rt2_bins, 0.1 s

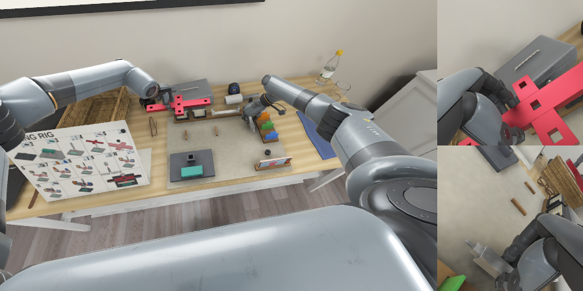R 645 -268 45, 17 -1 -99, -2 100 -1, 13, tips 17 21 124, 24 50 125, 6 50 124, -13 42 57. L 698 114 177, 0 -10 -99, -100 2 0, 29, tips 17 -23 124, 25 -69 124, 6 -68 124, -14 -43 56. Base. Head -10 58. Camera 119 -12 704, 52 -9 -85, -17 -98 0

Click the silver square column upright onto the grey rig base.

0 128 128 128 128 128 128 254 128 128 128 128 128 128 128 128 128 128 128 128 128 128 128 128 128 128 217 128 128 128 128 128 128 128 128 128 128 128 128 128 128 128 128 128
